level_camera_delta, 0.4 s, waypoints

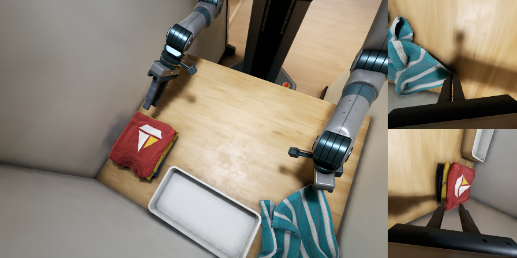R -249 677 340, -54 63 -56, -30 -76 -57, 41. L 332 786 48, 19 94 -29, 26 23 94, 5. Camera 812, -12 94 33, 99 12 0

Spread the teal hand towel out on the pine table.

R500500500500500500500 L461500572504473518502
